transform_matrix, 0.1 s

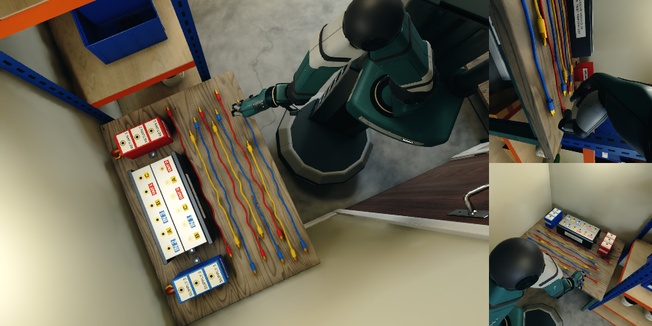R 231 -428 47, -23 -60 -77, 87 -49 12, 11, tips 17 29 106, 17 65 107, 6 44 74. Base. Camera 522 -269 1032, -11 -6 -99, -42 91 -1
matrix: 0.444 0.866 -0.231 0.231 0.637 -0.486 -0.599 -0.428 -0.631 0.119 -0.767 0.047; gripper: 0.011; thumb: 0.017 0.029 0.106; index: 0.017 0.065 0.107; middle: 0.006 0.044 0.074
base: 0.000 0.000 0.000

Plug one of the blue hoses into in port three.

matrix: 0.457 0.860 -0.226 0.232 0.642 -0.495 -0.585 -0.429 -0.615 0.122 -0.779 0.028; gripper: 0.010; middle: 0.006 0.044 0.075
